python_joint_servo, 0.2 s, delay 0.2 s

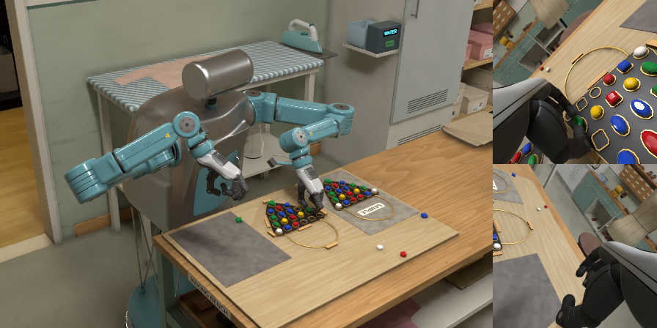R joints 145 76 -88 129 97 -87 44, 450 -288 1026, 0 0 -100, 98 19 0, 21, tips 17 21 107, 17 72 108, 6 44 74. L joints 103 32 -85 128 52 -89 81, 494 56 844, 0 0 -100, -97 24 0, 9, tips 17 -29 107, 18 -62 109, 6 -45 63. Torso joints 139. Base. Camera 1322 -1333 1842, -54 70 -46, 79 62 1
right.servo_j([2.537, 1.333, -1.538, 2.248, 1.685, -1.518, 0.760])
right.gripper.move(0.021)
right.move_thumb(0.017, 0.021, 0.107)
right.move_index(0.017, 0.072, 0.108)
right.move_middle(0.006, 0.044, 0.074)
left.servo_j([1.794, 0.554, -1.477, 2.233, 0.911, -1.554, 1.407])
left.gripper.move(0.009)
left.move_thumb(0.017, -0.029, 0.107)
left.move_index(0.018, -0.062, 0.109)
left.move_middle(0.006, -0.045, 0.063)
torso.move(0.139)
base.move(0.000, 0.000, 0.000)

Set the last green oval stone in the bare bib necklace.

right.move_index(0.017, 0.071, 0.108)
left.servo_j([1.781, 0.548, -1.487, 2.235, 0.889, -1.563, 1.430])
left.gripper.move(0.000)
left.move_thumb(0.017, -0.035, 0.104)
left.move_index(0.019, -0.054, 0.105)
